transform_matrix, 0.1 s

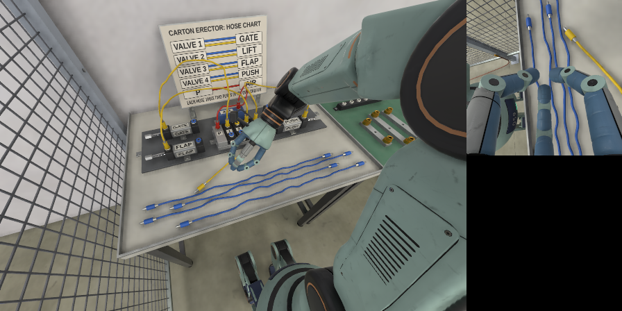R 317 99 140, -22 66 -72, 64 -46 -61, 15, tips 0 -15 147, 14 8 147, -13 8 147. Base. Head -17 53. Camera 52 188 553, 58 -18 -80, -29 -96 0
matrix: 0.736 0.641 -0.216 0.317 0.594 -0.459 0.661 0.099 0.325 -0.615 -0.719 0.140; gripper: 0.015; thumb: 0.000 -0.015 0.147; index: 0.014 0.008 0.147; middle: -0.013 0.008 0.147
base: 0.000 0.000 0.000
head: -0.297 0.923

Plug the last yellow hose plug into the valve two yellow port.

matrix: 0.833 0.476 -0.280 0.342 0.529 -0.543 0.652 0.145 0.158 -0.692 -0.704 0.109; index: 0.013 0.008 0.147; middle: -0.014 0.007 0.147
